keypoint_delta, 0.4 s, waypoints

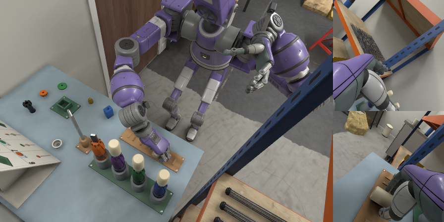R 43 777 330, 0 100 0, 87 0 -50, 41, tips 15 19 124, 21 75 126, 4 75 125, -12 75 122. L 236 379 410, -89 9 -46, -46 -9 88, 96, tips 15 12 123, 21 -106 124, 4 -106 125, -13 -107 122. Camera 801, 8 83 56, 100 -10 0

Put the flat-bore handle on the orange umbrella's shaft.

R500500500524500486476500514t500507500i500490500m500493500r499489500 L500500500
